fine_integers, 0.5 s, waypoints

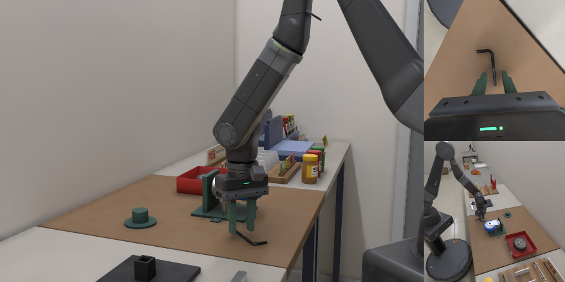R 425 227 25, 0 0 -100, 6 100 0, 34. Base. Camera -367 689 375, 88 -43 -17, -44 -90 -1
42490,22731,2488,-895,-31403,23,3381,0,0,0

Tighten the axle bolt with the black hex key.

42646,22705,1057,-1149,-31432,40,0,-4,12,0
